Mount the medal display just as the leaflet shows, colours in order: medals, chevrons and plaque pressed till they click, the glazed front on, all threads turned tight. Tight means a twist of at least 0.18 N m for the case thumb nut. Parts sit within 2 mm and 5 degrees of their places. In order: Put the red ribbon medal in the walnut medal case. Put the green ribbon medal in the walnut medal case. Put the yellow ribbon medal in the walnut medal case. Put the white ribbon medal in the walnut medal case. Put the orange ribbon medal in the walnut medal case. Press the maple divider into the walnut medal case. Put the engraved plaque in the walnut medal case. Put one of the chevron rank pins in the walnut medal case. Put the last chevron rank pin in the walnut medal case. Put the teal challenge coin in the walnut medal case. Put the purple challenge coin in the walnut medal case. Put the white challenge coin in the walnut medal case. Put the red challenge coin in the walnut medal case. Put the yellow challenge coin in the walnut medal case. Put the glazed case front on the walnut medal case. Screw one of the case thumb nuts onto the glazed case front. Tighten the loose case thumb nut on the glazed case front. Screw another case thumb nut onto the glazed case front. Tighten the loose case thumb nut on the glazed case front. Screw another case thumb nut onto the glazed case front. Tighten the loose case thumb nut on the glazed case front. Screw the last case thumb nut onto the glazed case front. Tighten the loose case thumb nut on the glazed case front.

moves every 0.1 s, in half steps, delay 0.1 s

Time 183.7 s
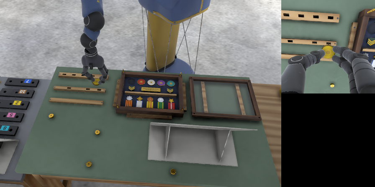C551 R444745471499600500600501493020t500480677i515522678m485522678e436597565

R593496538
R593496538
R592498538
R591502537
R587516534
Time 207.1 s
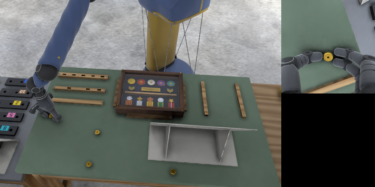C551 R384774427500600500418500557027t500474659i515524660m485524660e440645522

R502500504
R502502504
Ri500499501
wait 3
R504500503t500505501i500496501m500496501
hold
Rt500504500i500495500m500495500
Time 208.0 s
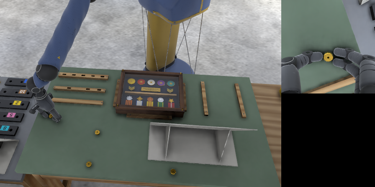C551 R384774427500600500418500557025t500476658i515523660m485523660e440645522

R503500505t500503500i500495500m500495500
Rt500503500m500499500
Rt500500499i500501500
Rt500502498i500500499m500497499
Rt500503497i500498498m500496498
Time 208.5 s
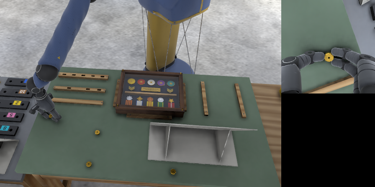C551 R384774426500600500418500557016t500480658i515517660m485519660e440645522

Ri500498499
Rt500504499i500497500m500495499
R503496505
R503490505t500504499
R503482505i500497499m500495499
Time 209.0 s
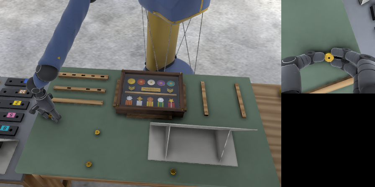C551 R384774427500600500418500557014t500481657i515516659m485517659e440645522

R505462504t500505499i500496499
R507442505498498501500t500505498
R519420515500488500500
R532410527500480500500
R544426538500478500500
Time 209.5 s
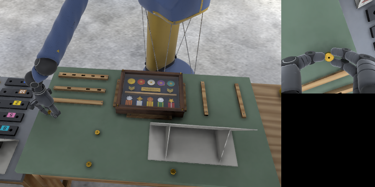C551 R385763428500600499416500554013t500481658i515516660m485517660e441635525

R554452549502478499500
R564472555502478499500
R574486561502476499500
R580494569502476499500
R584494572502474499500
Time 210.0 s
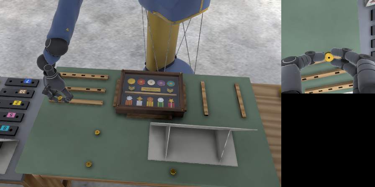C551 R401751441499600499406500535013t500481658i515516660m485517660e441613539

R585494573502474499500
R584496572502474499500
R581498571501474497500
R581498571501476497500
R582496573501476497500
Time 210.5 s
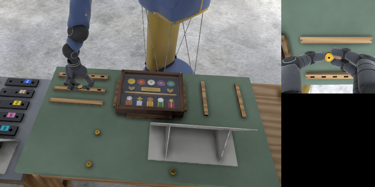C551 R423751460499600499401499510013t500481658i515516660m485517660e444597551

R582496573502474499500t500505498i500496498m500494497
R584496572502474499500
R583496570501474497500e506478524
R582498573501474497500e503482523
R580498573502476499500
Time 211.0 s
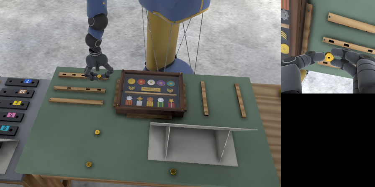C551 R446751480499600499401499486013t500481658i515516660m485517660e448585561

R581496571502476499500
R583496570501474497500
R576502565501474497500
R558504551502474499500
R541508535502480499500
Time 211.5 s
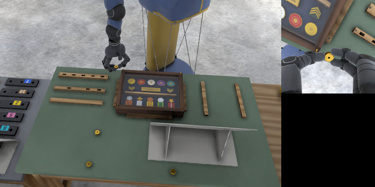C551 R468752498499600499407499462013t500481658i515516660m485517660e452578567

R524510521
R512508514501498497500
R504502507
hold
hold
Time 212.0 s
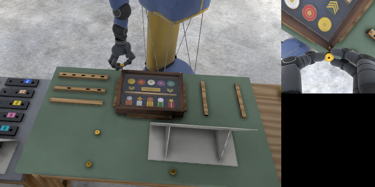C551 R475754504500600500411500454013t500481658i515516660m485517660e453579566

R508500489500472500500
R513502478500446500500
R510504484500460500500
R503504496
R499502503
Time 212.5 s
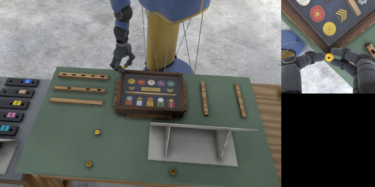C551 R477755500500600500426500433013t500481658i515516660m485517660e455579562

R500502504
R500504504
R501504502
R501502502
hold
